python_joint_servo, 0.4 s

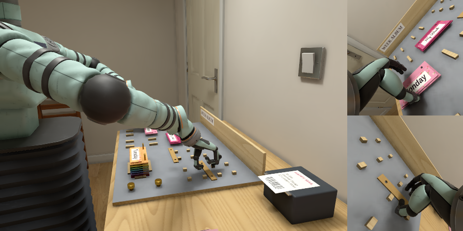R joints 57 52 -76 88 47 -63 91, 561 -238 24, 2 -7 -100, 100 -6 3, 16, tips 14 20 91, 14 59 92, 5 37 62. L joints 52 65 -74 114 46 -64 92, 467 224 55, 0 0 -100, -99 11 0, 67, tips 13 1 104, 18 -79 106, 4 -79 105. Torso joints 292. Base. Camera 271 -861 392, 27 92 -27, 96 -29 -4
right.servo_j([1.003, 0.902, -1.318, 1.543, 0.818, -1.099, 1.584])
right.gripper.move(0.016)
right.move_thumb(0.014, 0.020, 0.091)
right.move_index(0.014, 0.059, 0.092)
right.move_middle(0.005, 0.037, 0.062)
left.servo_j([0.905, 1.133, -1.287, 1.985, 0.796, -1.119, 1.603])
left.gripper.move(0.067)
left.move_thumb(0.013, 0.001, 0.104)
left.move_index(0.018, -0.079, 0.106)
left.move_middle(0.004, -0.079, 0.105)
torso.move(0.292)
base.move(0.000, 0.000, 0.000)

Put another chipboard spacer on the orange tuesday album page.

right.servo_j([0.982, 0.876, -1.321, 1.504, 0.783, -1.070, 1.581])
left.gripper.move(0.068)
left.move_index(0.018, -0.080, 0.105)
